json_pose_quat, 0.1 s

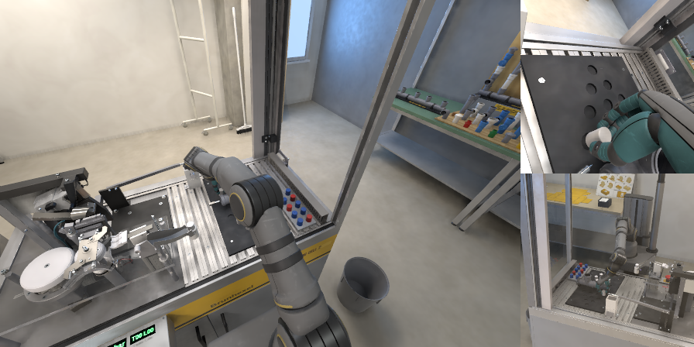R 612 11 32, -7 14 -99, 42 -90 -15, 15, tips 13 26 104, 18 54 105, 3 53 105. Base. Camera 17 122 619, 69 -33 -65, -43 -90 0
{"arm": {"position": [0.612, 0.011, 0.032], "rotation": [0.075, -0.974, -0.215, 0.019], "gripper": 0.015, "thumb": [0.013, 0.026, 0.104], "index": [0.018, 0.054, 0.105], "middle": [0.003, 0.053, 0.105]}, "base": [0.000, 0.000, 0.000]}

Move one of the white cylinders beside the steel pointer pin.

{"arm": {"position": [0.613, 0.011, 0.028], "rotation": [0.078, -0.974, -0.214, 0.018], "gripper": 0.000, "thumb": [0.014, 0.032, 0.103], "index": [0.018, 0.049, 0.104], "middle": [0.003, 0.053, 0.104]}}
